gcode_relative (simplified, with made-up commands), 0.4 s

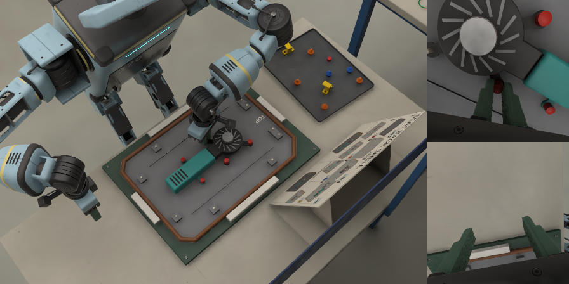R 393 -422 136, 0 0 -100, -100 2 0, 70. L 407 -9 35, 0 0 -100, 28 -96 0, 13. Base. Camera 1037 -492 1438, -38 31 -87, 67 74 -3

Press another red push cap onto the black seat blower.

T2 G91 G1 X0.0 Y0.1 Z1.0 A0.0 B0.0 C0.0 S26.5
